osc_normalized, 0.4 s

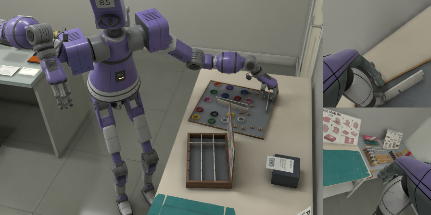R 431 -321 572, 0 0 -100, 100 0 0, 96, tips 15 -12 123, 21 106 124, 4 106 125, -13 107 122. L 293 734 57, 4 4 -100, -68 -73 -6, 12, tips 15 -33 124, 24 -60 125, 6 -61 125, -10 -40 66. Base. Camera 1574 -434 1397, -71 30 -64, 43 90 -6

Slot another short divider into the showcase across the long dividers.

[0.000, 0.000, 0.000, 0.000, 0.000, 0.000, -1.00, 0.000, 0.000, 0.000, 0.000, 0.000, 0.000, 0.000, 0.000, 0.000, 0.000, 0.000, 0.000, -0.001, 0.002, -0.114, 0.000, 0.000, 0.000, 0.78, 0.000, -0.006, 0.006, -0.010, 0.011, 0.006, 0.000, 0.019, 0.000, 0.000, 0.000, 0.000, 0.000, 0.000, 0.000]
